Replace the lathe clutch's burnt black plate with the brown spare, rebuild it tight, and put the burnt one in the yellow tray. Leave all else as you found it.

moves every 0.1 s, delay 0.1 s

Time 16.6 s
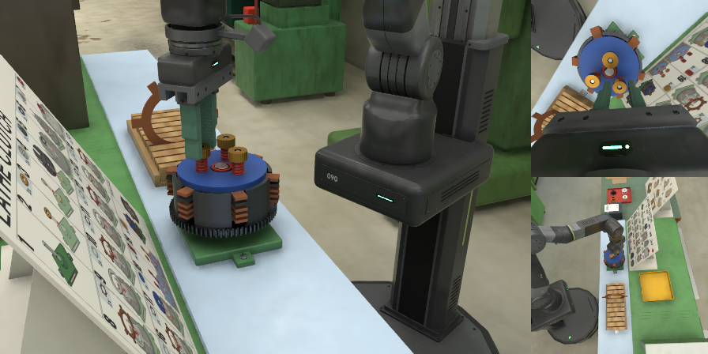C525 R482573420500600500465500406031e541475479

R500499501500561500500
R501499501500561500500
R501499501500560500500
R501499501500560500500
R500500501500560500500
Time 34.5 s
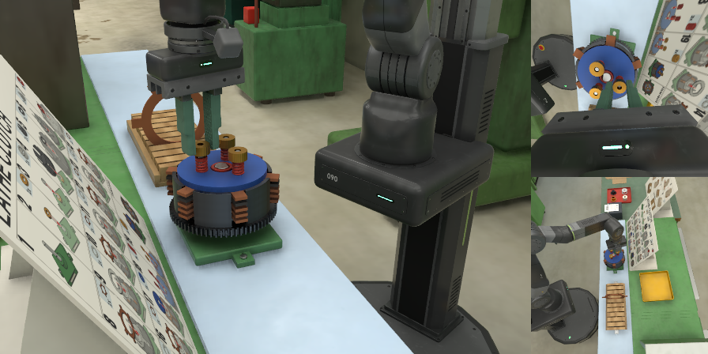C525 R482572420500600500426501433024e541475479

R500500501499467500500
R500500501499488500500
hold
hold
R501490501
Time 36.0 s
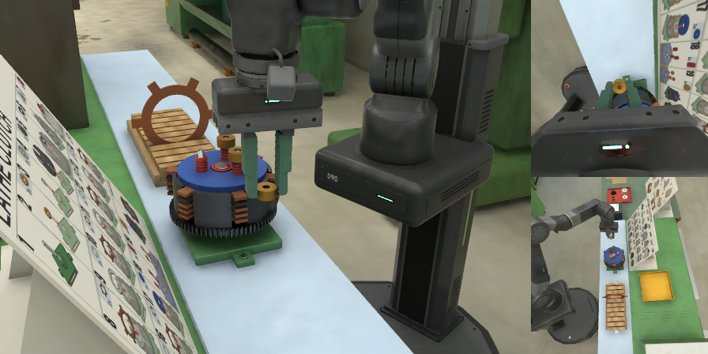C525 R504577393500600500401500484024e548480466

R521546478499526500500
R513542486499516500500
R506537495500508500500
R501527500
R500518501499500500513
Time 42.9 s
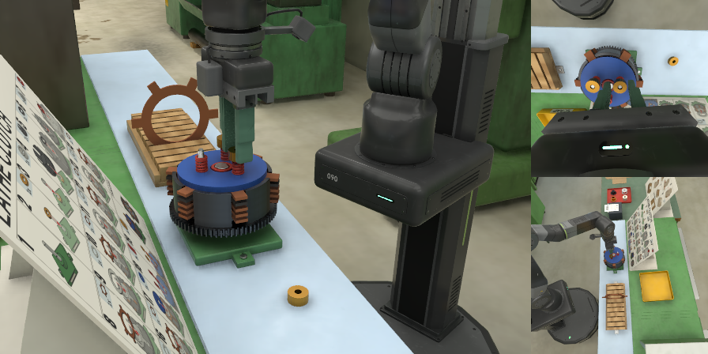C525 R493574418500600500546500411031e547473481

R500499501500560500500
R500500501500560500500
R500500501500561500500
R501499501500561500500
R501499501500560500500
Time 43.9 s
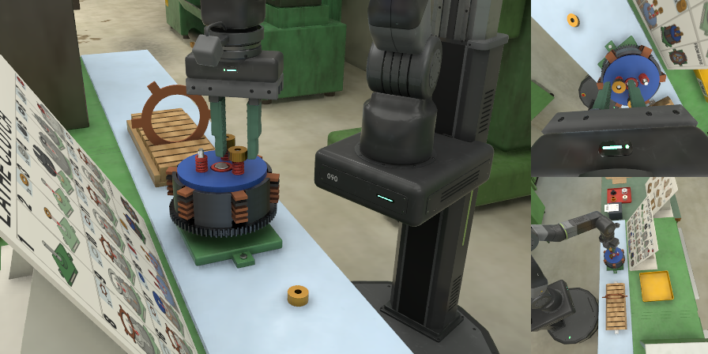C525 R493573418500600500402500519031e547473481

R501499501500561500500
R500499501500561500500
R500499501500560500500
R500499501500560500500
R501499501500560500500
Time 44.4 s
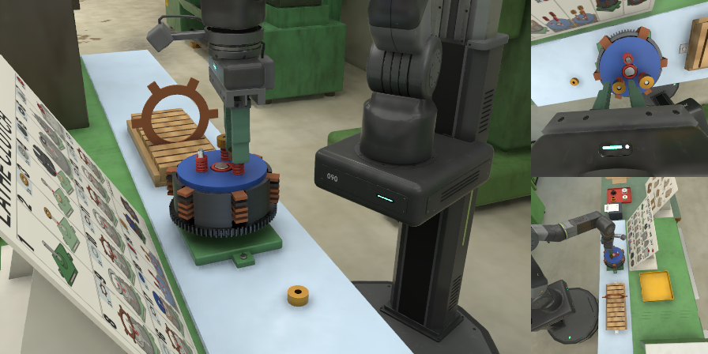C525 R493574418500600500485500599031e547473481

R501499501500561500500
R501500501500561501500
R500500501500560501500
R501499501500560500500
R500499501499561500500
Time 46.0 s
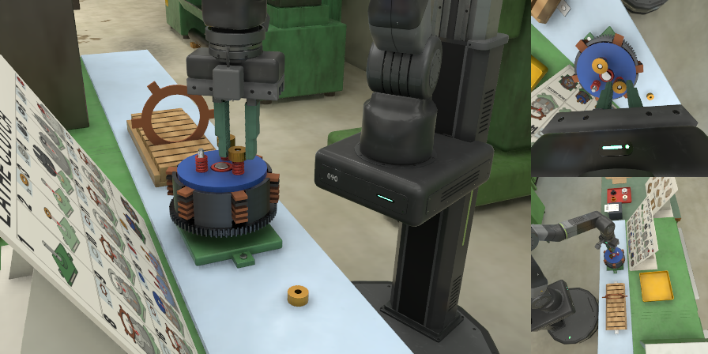C525 R494573418500600500599500487024e547473481

R500499501500439500500
R500499501500439500500
R500499501500440500500
R500499501500440500500
R500499501500439500500
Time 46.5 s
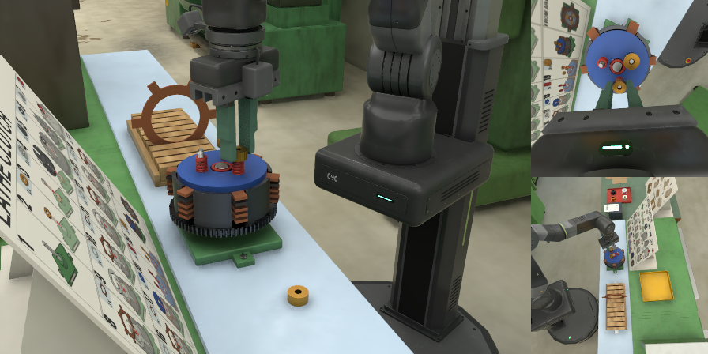C525 R494573418500600500557500582024e547473481

R500499501500439500500
R500500501500440500500
R500500501500440500500
R500500501500439500500
R500500501500439500500
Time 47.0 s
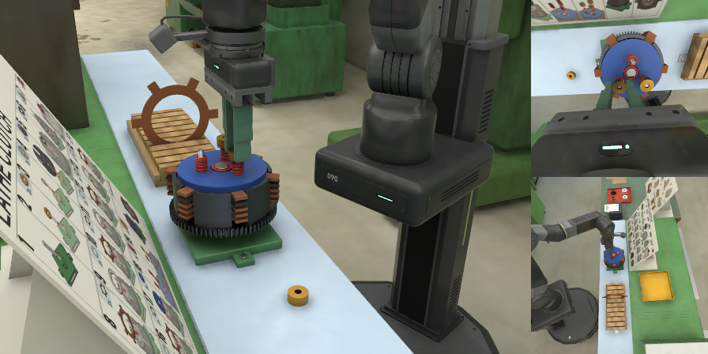C525 R494573418500600500461500592024e547472481

R500500501500440500500
R500500501500440500500
R500500501500439500500
R500500501500439500500
R500499501500440500500
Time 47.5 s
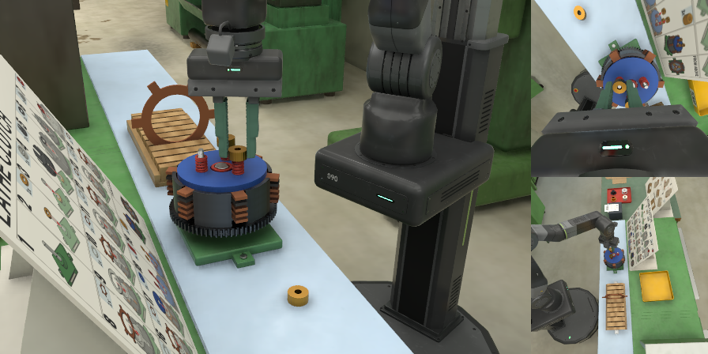C525 R494573418500600500400500505024e547472481

R500499501500440500500
R500499501500439500500
R500499501500439501500
R500499501500439501500
R500499501500440500500
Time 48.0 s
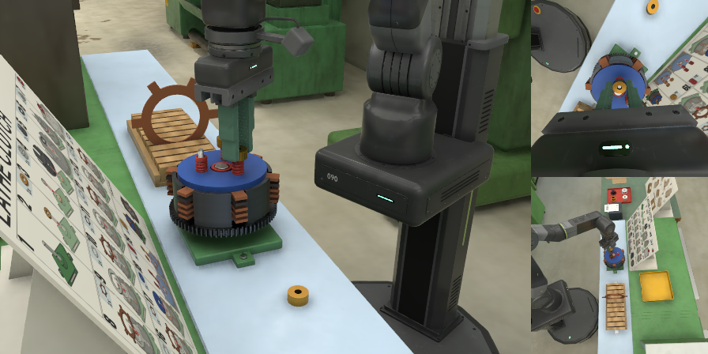C525 R494573418500600500463500407024e547473481

R500499501500440500500
R500499501500440500500
R500499501500444500510
R500499501500464500507
R500500501500486500500
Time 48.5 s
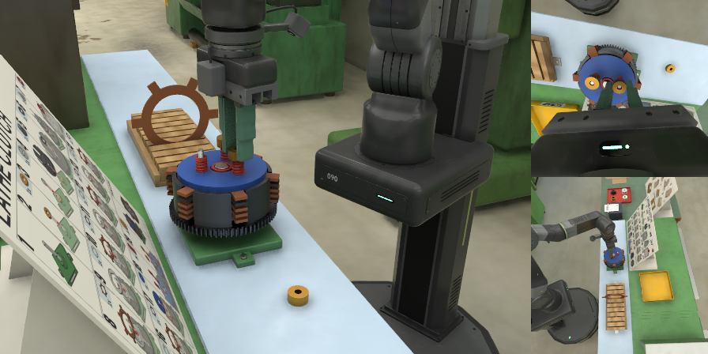C525 R494573418500600500565500424024e547473481

hold
hold
hold
hold
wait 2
R501499501500525501500
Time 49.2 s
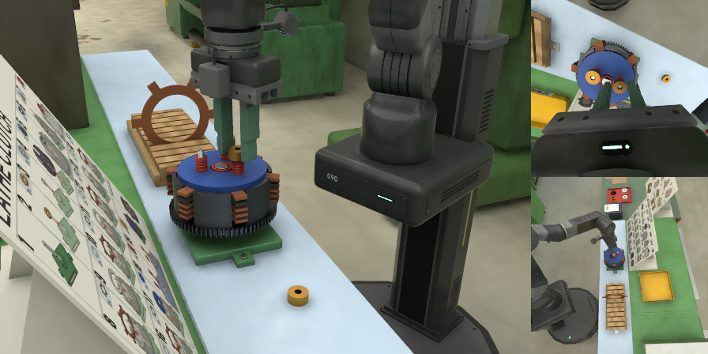C525 R493573418500600500574500433031e547473481

R501499501500550501500
R501499501500560500500
R500499501500560500500
R500499501500560500500
R500499501500560500500
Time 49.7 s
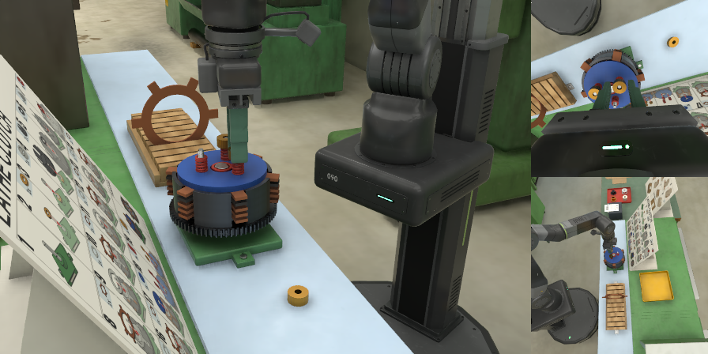C525 R494573418500600500514500401031e547473481

R500499501500561500500
R501500501500561500500
R501500501500560500500
R501499501500560501500
R500499501500561501500
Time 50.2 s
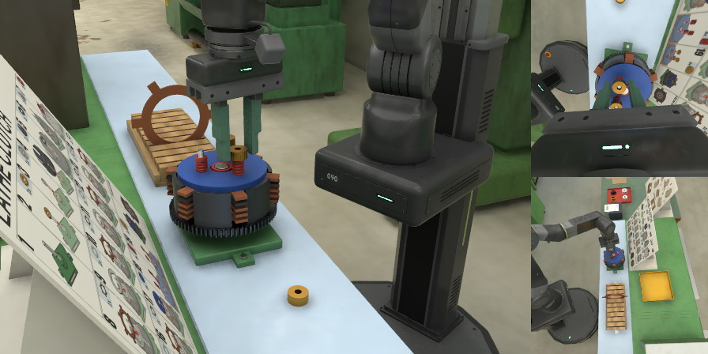C525 R493573418500600500411500454031e547473481

R501499501500561500500
R500499501500560500500
R500499501500560500500
R501499501499560500500
R501499501499561500500
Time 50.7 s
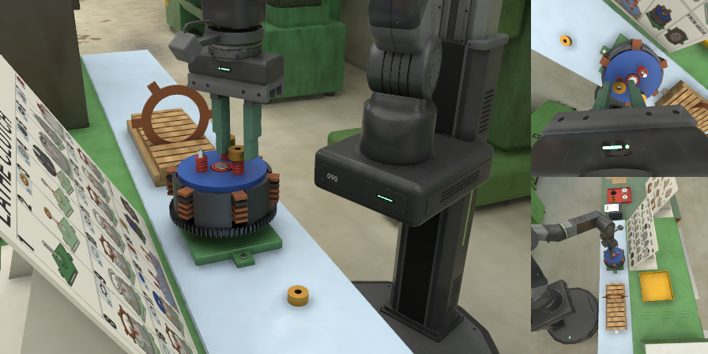C525 R493573418500600501420500560031e547473481

R501499502500561500500
R500500501500560500500
R500500501500560500500
R500499501500561500500
R501499501500561500500
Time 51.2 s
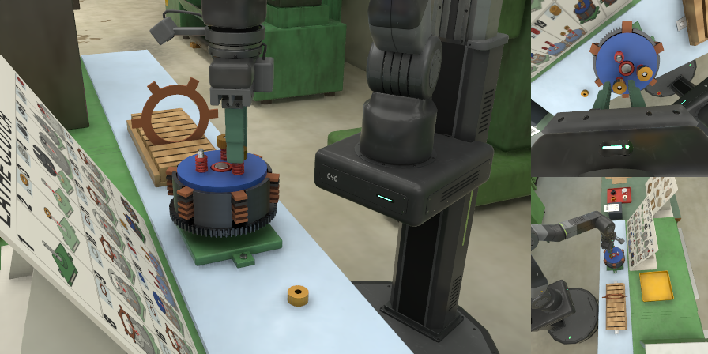C525 R493573418500600500519500598031e547473481

R501499501500560500500
R501499501499560500500
R500499501499561501500
R500499501500561500500
R501500501500556500486
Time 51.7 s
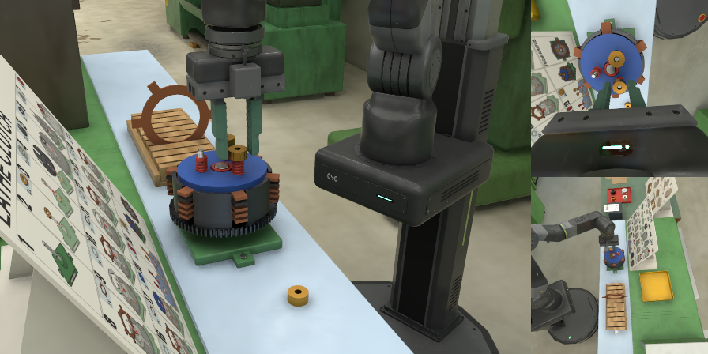C525 R493573418500600500593500536031e547472481

R500500501500535500500
R501499501500513500500
hold
hold
hold
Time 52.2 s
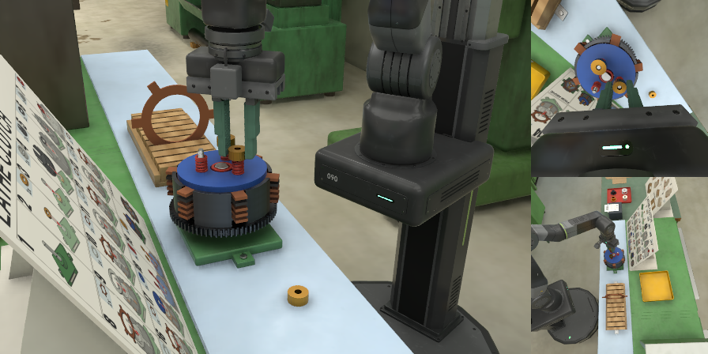C525 R494573418500600500596500472024e547473481

R500499501500496500500
R500499501500475500492
R500499501500452500500
R500499501500442500500
R500499501500440500500
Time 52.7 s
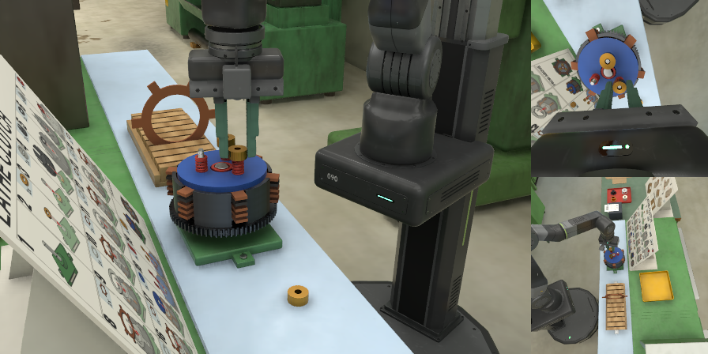C525 R494573418500600500598500518024e547473481

R500499501500439500500
R500499501500439500500
R500499501500440500500
R500499501500440500500
R500499501500440500500
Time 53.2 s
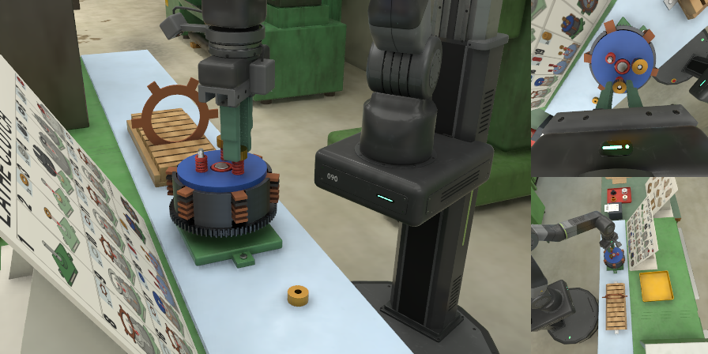C525 R494573418500600500527500596024e547473481

R500499501500439500500
R500499501500439500500
R500499501500440500500
R500499501500440500500
R500499501500439500500
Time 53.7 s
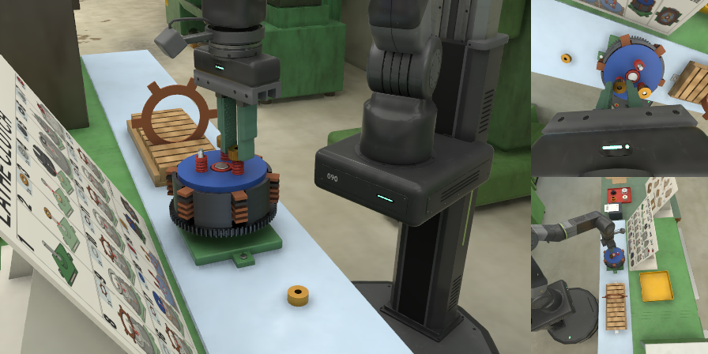C525 R494573418500600500425500566024e547472481

R500499501500439500500
R500499501500440500500
R500499501500440500500
R500499501500439500500
R500499501500439500500
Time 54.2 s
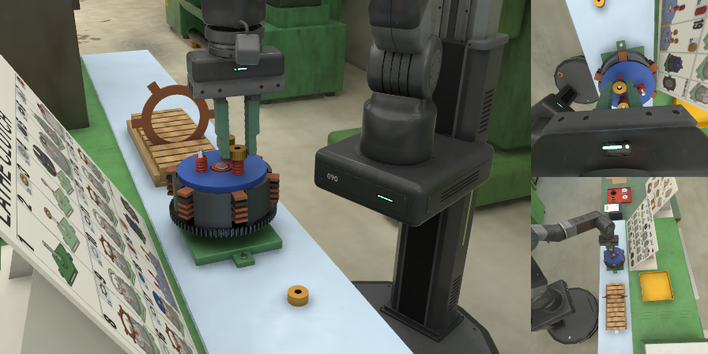C525 R494573418500600500404500472024e547473481

R500499501500439500500
R500499501500440500500
R500499501500440500500
R500499501500439500500
R500499501500439500500
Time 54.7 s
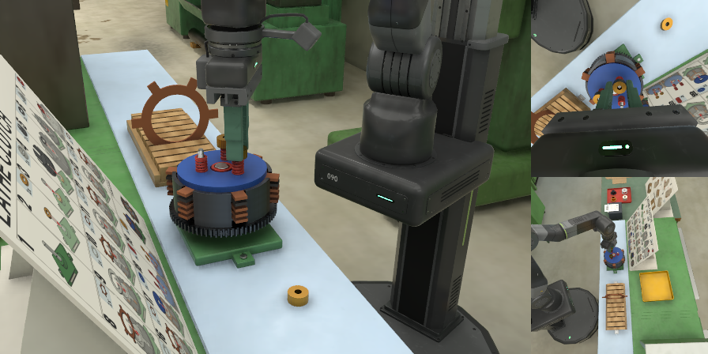C525 R494573418500600500495500400024e547473481

R500499501500440500500
R500499501500445500510
R500499501500465500507
R500499501500486500500
hold
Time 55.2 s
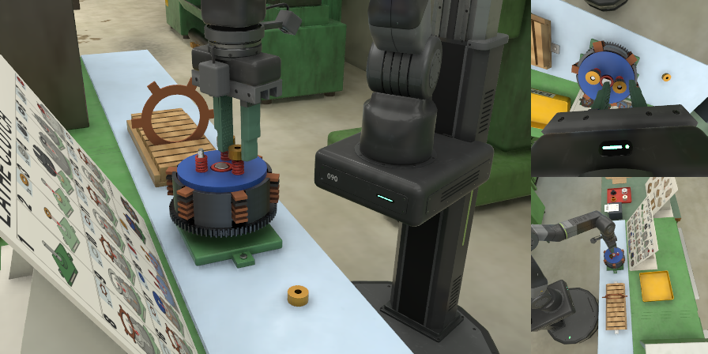C525 R493573418500600500572500431034e547473481

hold
hold
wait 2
R501499501500525501500
R501499501500550501500
R501499501500559500500
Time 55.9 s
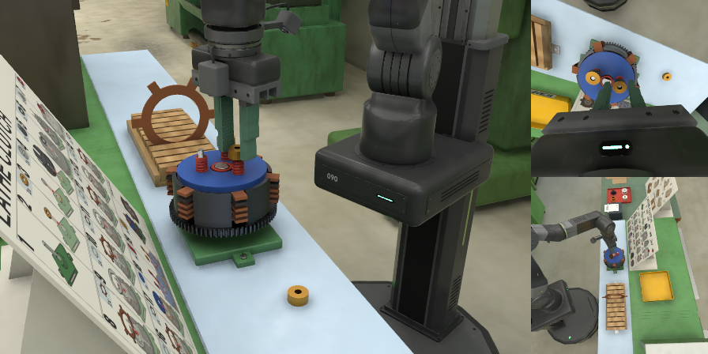C525 R493573418500600500564500423031e547473481

R500500501499560500500
R500500501500561500500
R500499501500561500500
R500499501500560500500
R501499501500560500500
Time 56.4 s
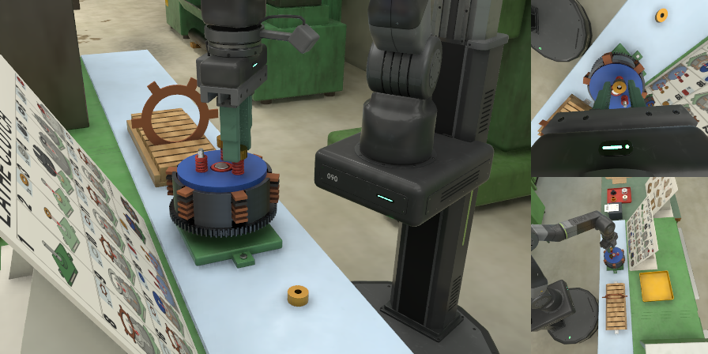C525 R493573418500600500470500405031e547473481

R501499501500560500500
R501499501500561500500
R500499501500561500500
R500500501500560500500
R501500501500560500500
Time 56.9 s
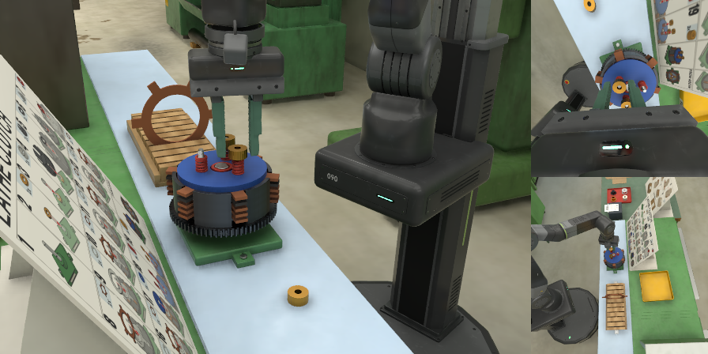C525 R493573418500600500400500497031e547472481

R501499501500561500500
R501499501500561500500
R500499501500560500500
R500499501500560500500
R500499501500560500500
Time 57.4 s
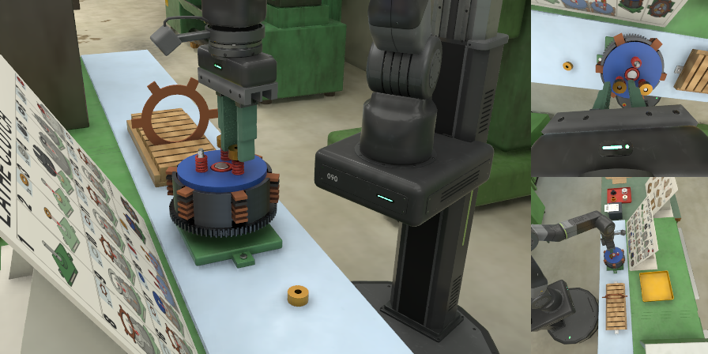C525 R494573418500600500454500589031e547473481

R501500501500561500500
R501500501500561500500
R501499501500560500500
R500499501500560501500
R500499501500561501500
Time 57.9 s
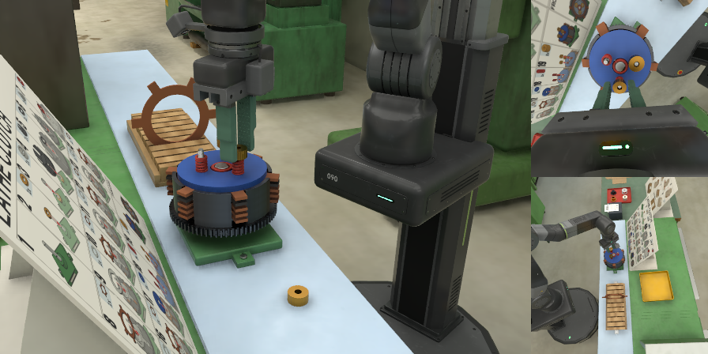C525 R494573418500600500550499586031e547473481

R501499501499561500500
R501499501499560500500
R500499501500556500486
R500499501500536500500
hold
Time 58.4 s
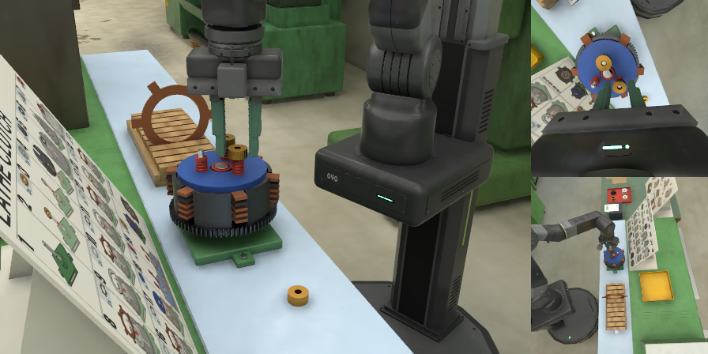C525 R493573418500600500599500483031e547473481

hold
hold
hold
R500500501500496500492
R500500501500475500500
R500499501500453500500
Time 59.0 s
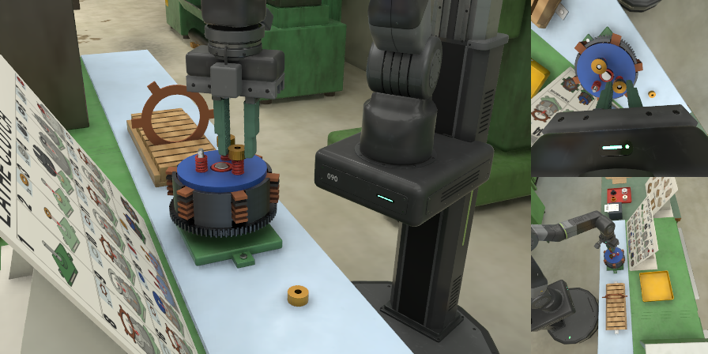C525 R494573418500600500596500473024e547472481

R500499501500442500500
R500499501500440500500
R500499501500439500500
R500499501500439500500
R500499501500440500500
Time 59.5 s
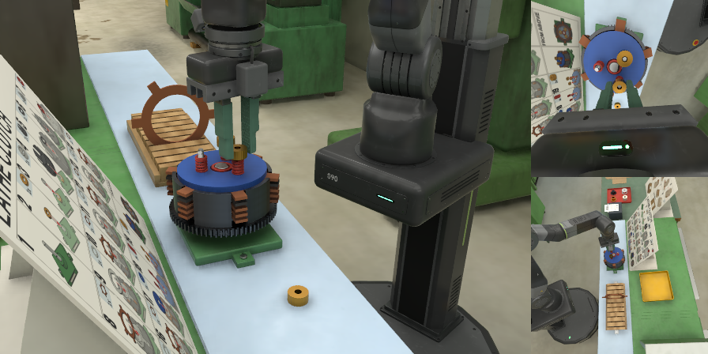C525 R494573418500600500574500568024e547473481

R500499501500440500500
R500499501500439500500
R500500501500439500500
R500500501500440500500
R500499501500440500500
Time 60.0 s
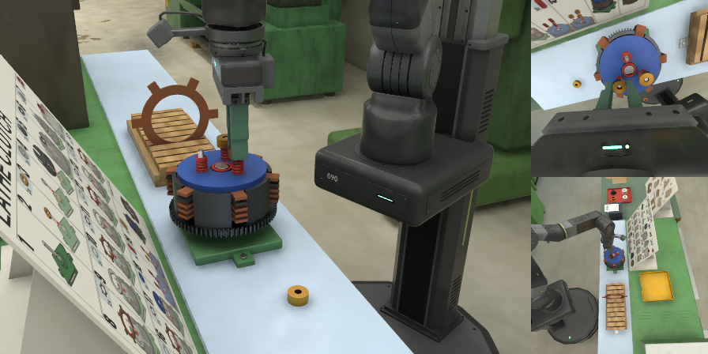C525 R494573418500600500471500596024e547472481

R500499501500439500500
R500499501500439500500
R500499501500440500500
R500499501500440500500
R500499501500439500500
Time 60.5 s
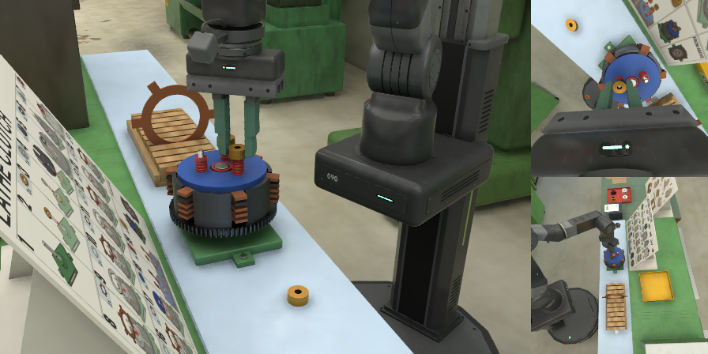C525 R494573418500600500404500527024e547472481

R500499501500439500500
R500499501500439500500
R500499501500440500500
R500499501500440500500
R500499501500439500500
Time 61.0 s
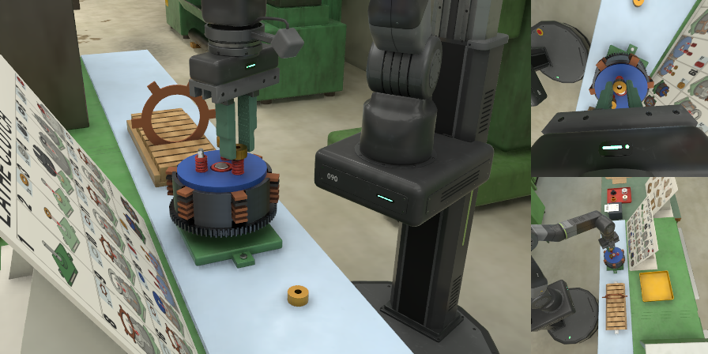C525 R493573418500600500443500418024e547472481

R501499501500439500500
R501499501500440500500
R500499501500440500500
R500499501500444500510
R500499501500465500507
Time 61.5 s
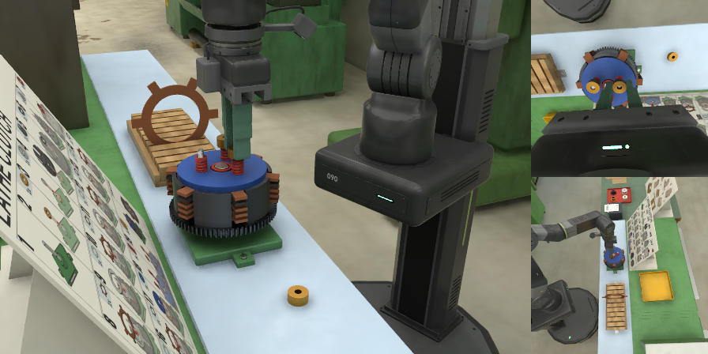C525 R493573418500600500549500413024e547472481

R500500501500486500500
hold
hold
R501499501
hold
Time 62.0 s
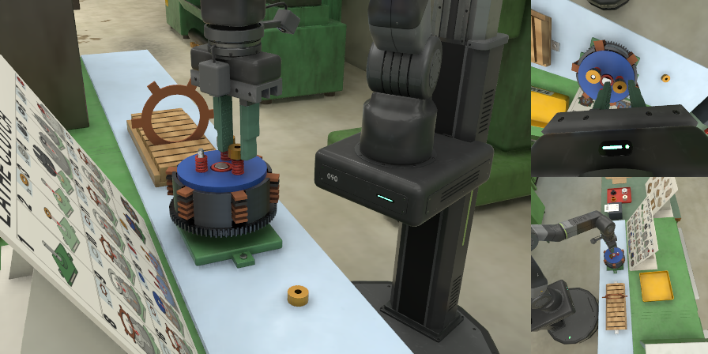C525 R493573418500600500574500433031e547473481

hold
hold
R500499501500525500500
R500499501500550500500
R500500501500560500500
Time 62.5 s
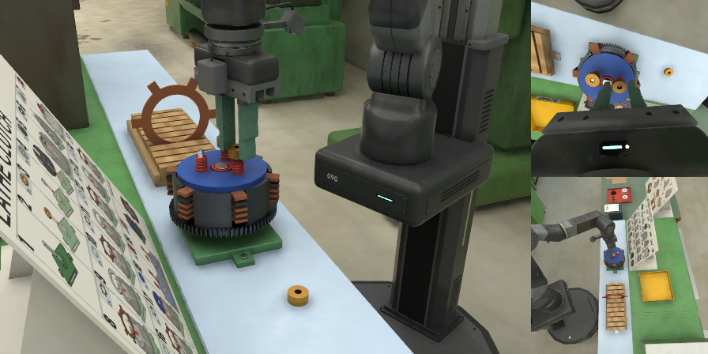C525 R493573418500600500564500423031e547472481

R501500501500560500500
R501499501500560500500
R501499501500561500500
R500499501500561500500
R500499501500560500500
